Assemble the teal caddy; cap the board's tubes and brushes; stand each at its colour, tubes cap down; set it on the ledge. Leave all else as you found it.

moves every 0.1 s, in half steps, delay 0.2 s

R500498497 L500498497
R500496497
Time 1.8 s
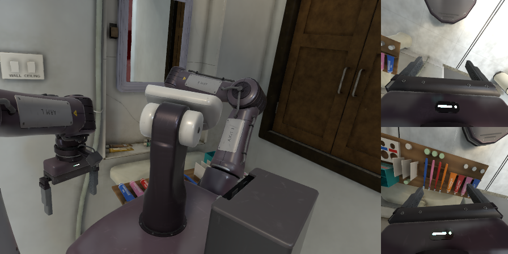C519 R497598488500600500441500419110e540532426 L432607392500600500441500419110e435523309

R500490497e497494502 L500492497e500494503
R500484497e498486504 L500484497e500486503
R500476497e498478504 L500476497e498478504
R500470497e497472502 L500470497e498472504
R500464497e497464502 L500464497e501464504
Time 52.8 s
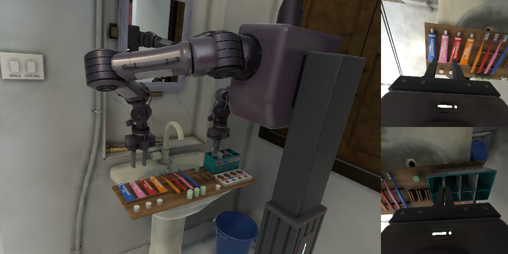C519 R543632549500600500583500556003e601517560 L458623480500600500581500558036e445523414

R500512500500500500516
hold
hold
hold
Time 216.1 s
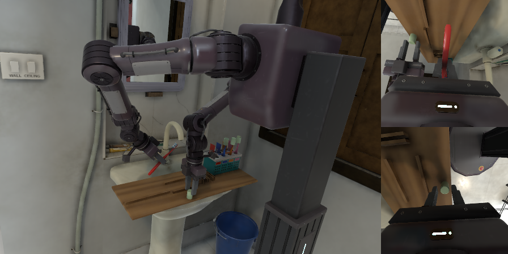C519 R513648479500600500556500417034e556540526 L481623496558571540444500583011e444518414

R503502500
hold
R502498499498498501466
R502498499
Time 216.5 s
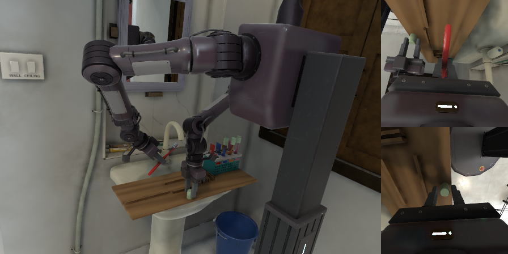C519 R513649480500600500556500417034e557542526 L481623496559571540444500583011e444518414

hold
hold
hold
hold
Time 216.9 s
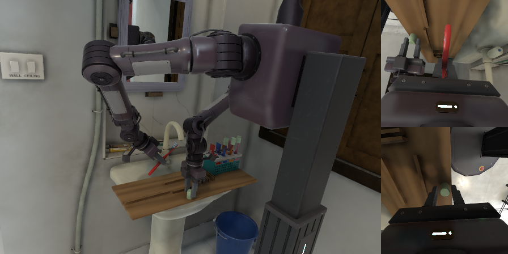C519 R513649479500600500557500418023e557542526 L481623496559571540444500583011e444518414

hold
hold
R503488500
R503474500
R501450502
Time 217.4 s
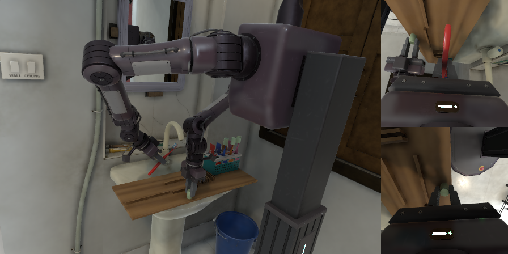C519 R513648480500600500557500418022e557541527 L481623496559571540444500583011e444518414

R500430507498500504500
R499414523492502513500
R496402538485500523500e563448585
R491400552476500535500e599444598
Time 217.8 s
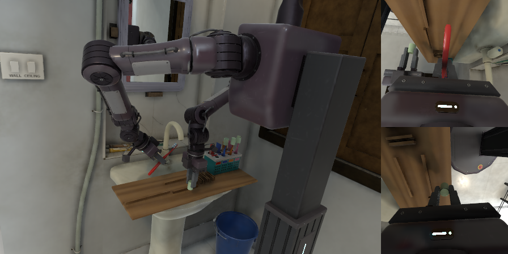C519 R512634482495600497556500417022e561535535 L481623496559570540444500583011e444518414

R487400559469500543500
R484400566467498546500
R481402571468498548500
R476412572472500546500
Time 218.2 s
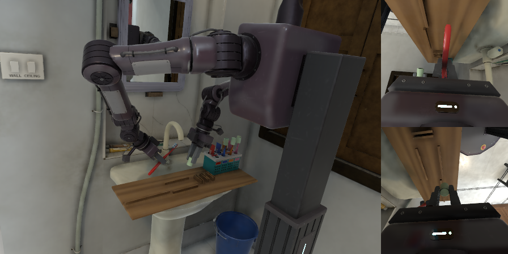C519 R509612495467592477557499418022e587525555 L481623496559571540444500583011e444518414

R474424566474500539500
R478446551481500529500e560490503
R484470532490500517500
R491488514
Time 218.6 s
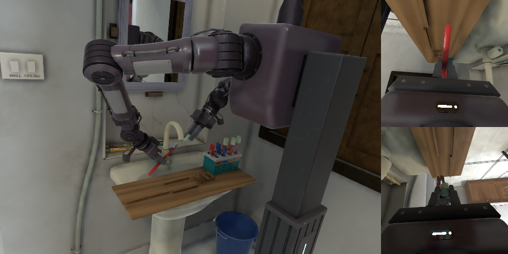C519 R503595508444573461557500418022e610522559 L482623496558571540444500583011e444518414

hold
hold
hold
hold
hold
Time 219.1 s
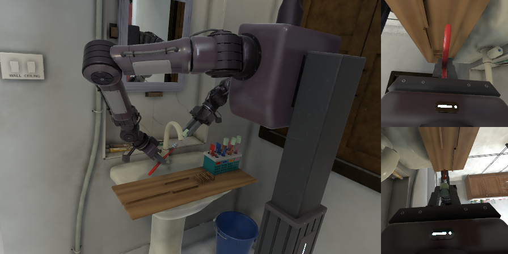C519 R502594510442571460557500418022e611521559 L481623496558571540444500583011e444518414

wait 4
R499502496
R495508494500500503500
R490518490
R485524486
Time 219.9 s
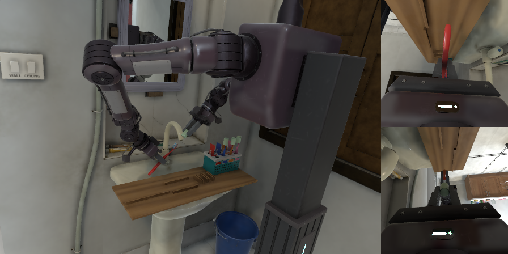C519 R501595510441570460557500418022e610522559 L481623496558571540444500583011e444518414

R481526484500502500500
R481526484
R482522486
R485520486
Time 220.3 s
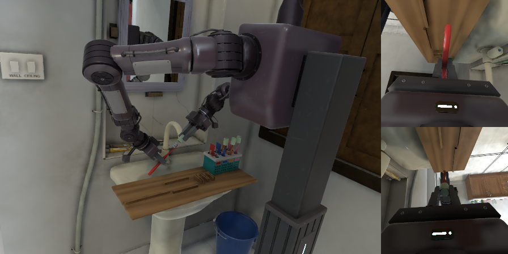C519 R497601506441570460556500417022e605527558 L481623496558571540444500583011e444518414

R485520486
R485520489
R483522487
R482522486
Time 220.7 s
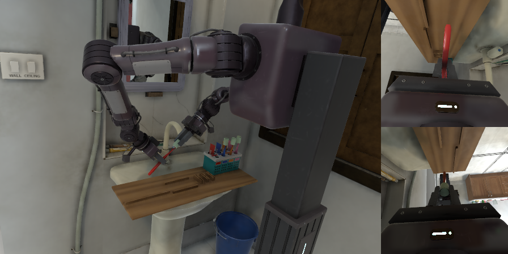C519 R493606504441570460556500417022e600530556 L481623496558571540444500583011e444518414

R483522487
R484522485
hold
R498508494
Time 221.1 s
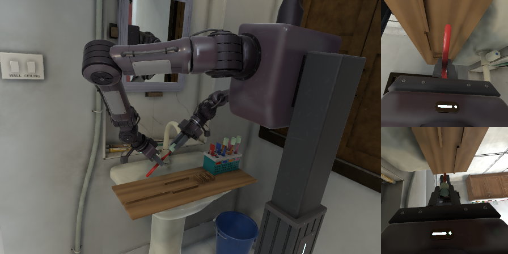C519 R489609502441570460556500417022e596533555 L479625494557573539442501582011e444518413

R507498500
R512490503
R512488503e506488505
R510490503e504488505
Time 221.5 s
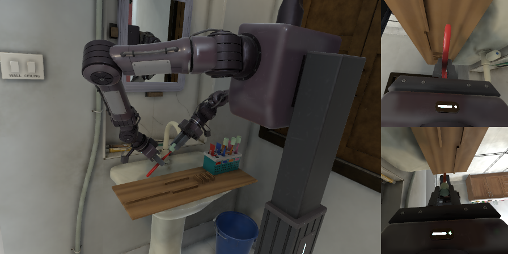C519 R491608502441570460556500417022e598532555 L481624496558571540443500582011e444518414

hold
hold
hold
hold
hold
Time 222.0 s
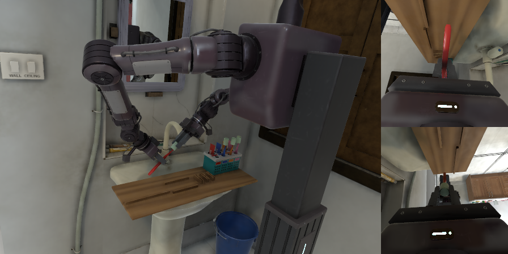C519 R492607503441570460556500417022e599530556 L482623496558571540444500583011e444518414

R506496501
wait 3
L499498498500500500517
hold
L502500499
hold
hold
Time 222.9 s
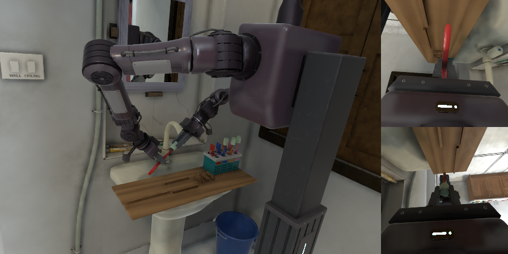C519 R492607503441570460556500417022e599530556 L481623496558571540444500583011e444518414

hold
L499494496
L494488492
R503496500 L489480488503502500500
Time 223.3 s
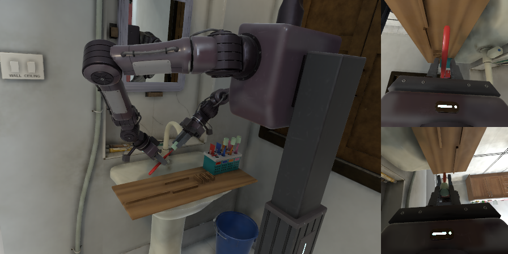C519 R492607503441570460556500417022e599530556 L481623496558571540444500583028e444518413

R506496501 L487472482505504504500
R520488510505500494500 L491474477515510511540
R539474523513500483500 L501486474531522522540
R562460537517500473500 L508500474548534534540
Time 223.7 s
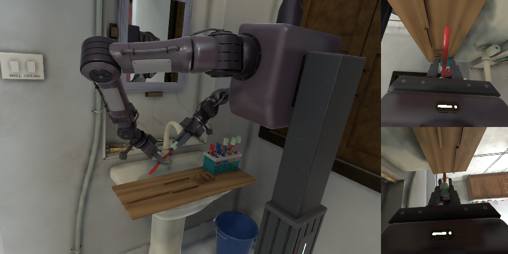C519 R493606504442571460556500417022e600529557 L478619493558571541446495584028e445515407

R581454550521500465500e509422518 L512508476559544546540
R595450559525500459500 L515514477563548555540e512508456
R601452563526500458500 L513516478564550560540e513512461
R602454564526498458500 L512518479563550565540e512512469
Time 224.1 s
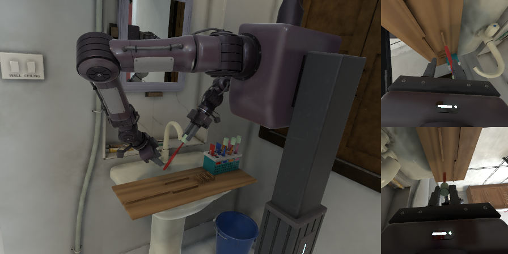C519 R507597513458586472556501417022e603514560 L480619488550569552478452585054e447515397

R606458566526498458500 L513518481561548569533e511514475
R606464566523500461500e501424494 L516518481556546573500
R601476563519502469500e508418491 L516518481553544575500e506520491
R584488553513500478500e520444493 L514520482550544578500e505524496
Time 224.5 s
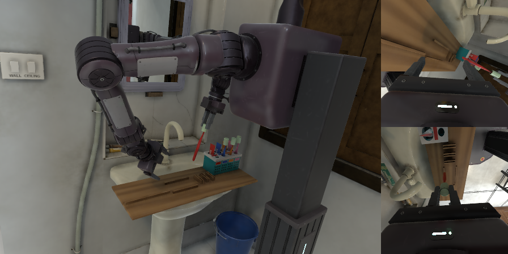C519 R528588528486599491557500418022e604498560 L482624483537564567539424552108e450518391

R560498535506500488500e525480497 L513520481548542582500e507532500
R537504520504500495500 L513518483543538582500e508536504
L514518482538534582500
L511514485529528570500
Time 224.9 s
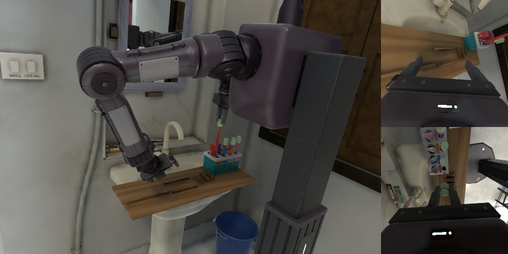C519 R544586538499600499556500417022e610491559 L485628479524557579588453507108e451524391

L507508490520520547500e508528501
R502498499 L504504495512510526500e506518498
hold
L503498500500500503500
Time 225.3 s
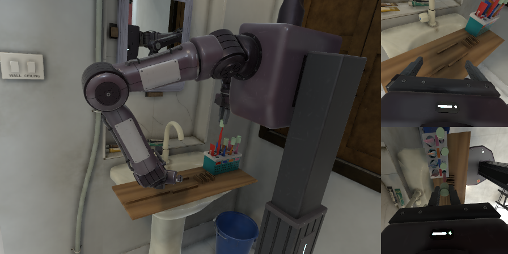C519 R544586538500600500557500418022e610491559 L487631477515550585599497485108e453530392

hold
hold
hold
hold
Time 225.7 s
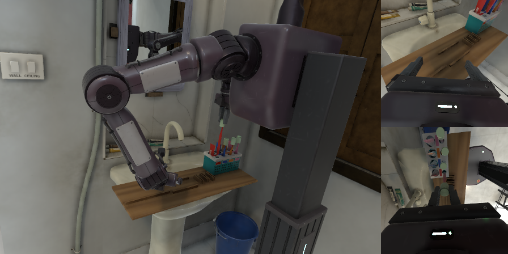C519 R544586539500600500557500418022e610491559 L487631477514550585599500484108e453530392

hold
R502500499
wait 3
R503502500
R503508500
R503518500
R503530500
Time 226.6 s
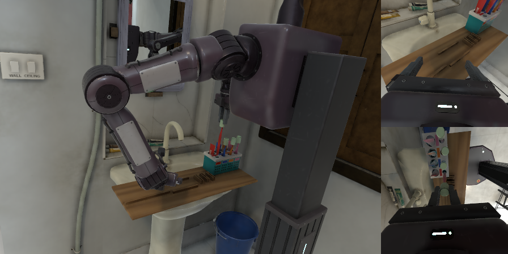C519 R544587539500600500557500417022e610491559 L487631477514550585599500484108e453530392

R503544500
R502556499
R502564499
R502566499e482532503
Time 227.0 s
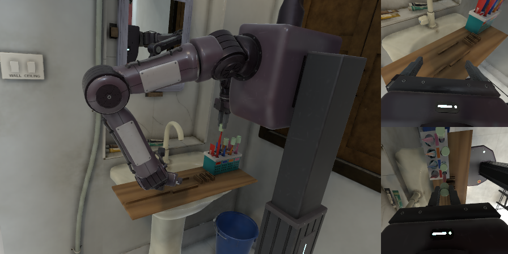C519 R544595539500600500556500417022e607496560 L487631477514550585599500484108e453530392

R503558498e484526502
R503542498
R503524500
R503512500500500503512
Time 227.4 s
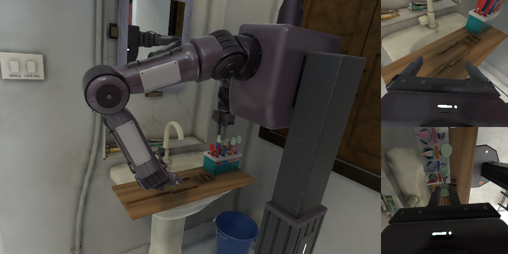C519 R544609539500600500557500418022e604503561 L487631477514550585599500484108e453530392

hold
R503500498
hold
hold
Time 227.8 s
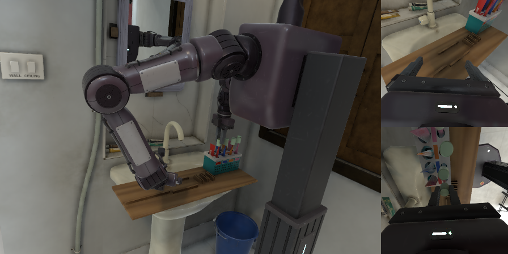C519 R544611539499600500557500417022e605504561 L487631477514550585599500484108e453530392

hold
hold
hold
hold
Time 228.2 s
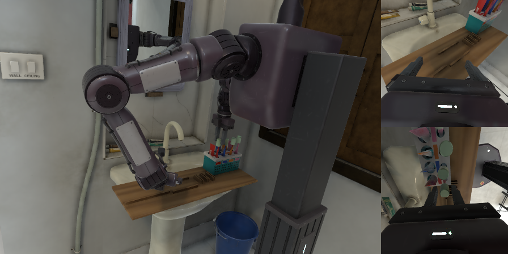C519 R544611539499600500557500418034e605504561 L487631477514550585599500484108e453530392

R503490500
R503478498
R509458488
R518442477
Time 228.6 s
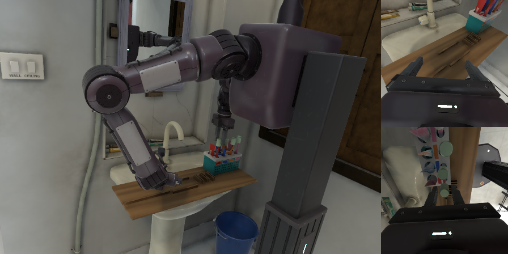C519 R544610539499600499556500417034e605503561 L487631477514550585599500484108e453530392

R529442459
R537450446e518474497
R533468454
R522484469
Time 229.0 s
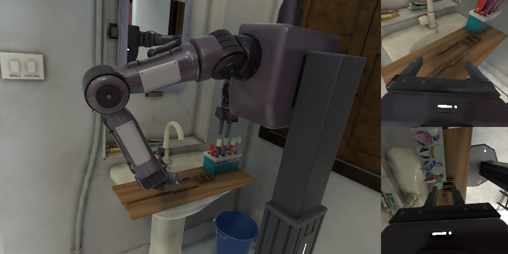C519 R549598532499600500556501417034e610497560 L487631477514550585599500484108e453530392

R511494485
hold
hold
hold
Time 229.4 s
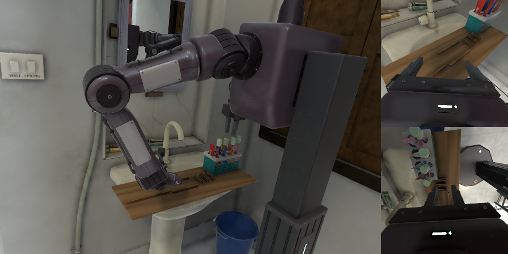C519 R552595526499600500556500417034e611496560 L487631477514550585599500484108e453530392

hold
B500501494
B501502484
B502503472
